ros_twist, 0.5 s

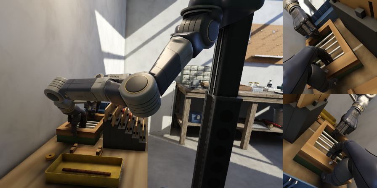R 540 -25 55, 1 20 -98, -5 98 20, 43, tips 15 18 124, 24 76 126, 6 75 125, -10 40 65, -21 39 59. L 527 175 53, 3 -1 -100, -6 100 -1, 42, tips 15 -18 124, 24 -75 125, 6 -75 125, -10 -41 64, -22 -39 59. Base. Camera 209 765 369, 9 -97 -21, -99 -10 7

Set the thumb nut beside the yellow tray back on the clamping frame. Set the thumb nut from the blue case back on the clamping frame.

right_twist: {linear: {x: -0.007, y: -0.096, z: 0.107}, angular: {x: -0.12, y: 0.02, z: -0.20}}
right_gripper: {position: 0.043}
right_thumb: {thumb_x: 0.000, thumb_y: 0.000, thumb_z: 0.000}
right_index: {index_x: 0.000, index_y: 0.000, index_z: 0.000}
right_middle: {middle_x: 0.000, middle_y: 0.000, middle_z: 0.000}
right_ring: {ring_x: 0.000, ring_y: 0.000, ring_z: 0.000}
right_little: {little_x: 0.000, little_y: 0.000, little_z: 0.000}
left_twist: {linear: {x: 0.024, y: 0.080, z: 0.108}, angular: {x: 0.01, y: 0.02, z: 0.17}}
left_gripper: {position: 0.043}
left_thumb: {thumb_x: 0.000, thumb_y: 0.000, thumb_z: 0.000}
left_index: {index_x: 0.000, index_y: 0.000, index_z: 0.000}
left_middle: {middle_x: 0.000, middle_y: 0.000, middle_z: 0.000}
left_ring: {ring_x: 0.000, ring_y: 0.002, ring_z: 0.002}
left_little: {little_x: 0.000, little_y: 0.000, little_z: 0.000}
cmd_vel: {linear: {x: 0.000, y: 0.000}, angular: {z: 0.000}}
